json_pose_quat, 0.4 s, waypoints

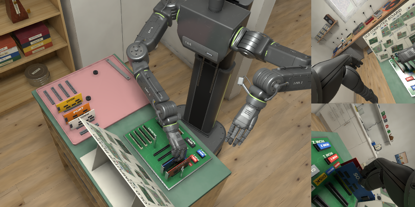R 575 204 84, 39 14 -91, 19 96 23, 0, tips 13 35 103, 20 43 105, 5 43 105, -9 36 47, -19 35 43. L 498 364 341, 0 0 -100, -100 0 0, 81, tips 13 10 103, 18 -89 104, 3 -90 105, -11 -90 102, -24 -88 86. Base. Camera 1151 473 1202, -52 -35 -78, -61 79 4
{"right": {"position": [0.575, 0.204, 0.084], "rotation": [0.191, 0.115, 0.970, 0.094], "gripper": 0.000, "thumb": [0.013, 0.035, 0.103], "index": [0.020, 0.043, 0.105], "middle": [0.005, 0.043, 0.105], "ring": [-0.009, 0.036, 0.047], "little": [-0.019, 0.035, 0.043]}, "left": {"position": [0.498, 0.364, 0.341], "rotation": [0.001, 0.707, -0.707, 0.000], "gripper": 0.081, "thumb": [0.013, 0.010, 0.103], "index": [0.018, -0.089, 0.104], "middle": [0.003, -0.090, 0.105], "ring": [-0.011, -0.090, 0.102], "little": [-0.024, -0.088, 0.086]}, "base": [0.000, 0.000, 0.000]}

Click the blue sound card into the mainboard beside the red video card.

{"right": {"position": [0.579, 0.203, 0.070], "rotation": [0.189, 0.116, 0.971, 0.090], "thumb": [0.019, 0.073, 0.075], "index": [0.014, 0.022, 0.093], "middle": [0.003, 0.022, 0.090], "ring": [-0.009, 0.036, 0.046], "little": [-0.018, 0.035, 0.043]}, "left": {"position": [0.500, 0.364, 0.340], "rotation": [0.001, 0.707, -0.707, -0.001]}}
